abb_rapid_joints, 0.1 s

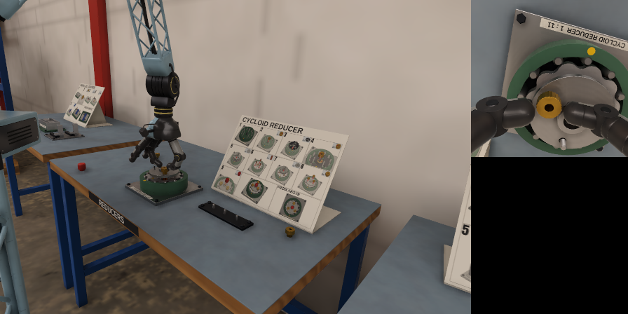R joints 68 36 20 127 -34 22 -75, 379 -392 97, -1 0 -100, 57 82 0, 26, tips 0 -26 158, 30 125 157, 0 23 160, -30 124 157. Torso joints 571. Camera -582 -553 432, 95 -8 -29, -7 -100 5
MoveAbsJ [67.9,36.4,20.0,126.9,-33.5,22.0,-75.2], vmax, fine, tool0;
g_MoveTo 25.9;
Set_thumb [0.0,-25.8,157.9];
Set_index [30.3,124.6,156.8];
Set_middle [0.0,23.3,160.2];
Set_ring [-30.3,124.4,157.2];
Set_torso [570.9];

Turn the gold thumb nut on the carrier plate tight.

MoveAbsJ [73.2,37.8,26.2,126.9,-42.4,24.2,-94.8], vmax, fine, tool0;
g_MoveTo 25.5;
Set_thumb [0.0,-25.7,157.9];
Set_index [30.3,124.3,157.3];
Set_middle [0.0,23.3,160.3];
Set_ring [-30.3,124.2,157.4];
